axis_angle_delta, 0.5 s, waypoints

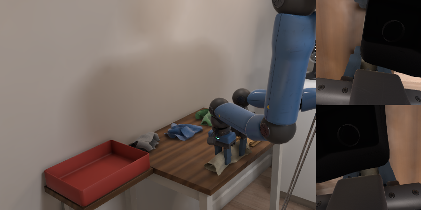R 403 -44 17, 0 12 -99, 100 0 0, 34. L 404 48 18, 0 -12 -99, -100 0 0, 28. Base. Camera -336 1121 702, 67 -66 -33, -71 -70 -5

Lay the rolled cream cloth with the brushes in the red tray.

right position: 0.0 0.0 0.1; rotation: 0.01 0.01 1.00 0.1; gripper: 3.4
left position: 0.0 0.0 0.0; rotation: 0.30 -0.81 0.50 0.1; gripper: 3.6
base: 0.0 0.0 0.0
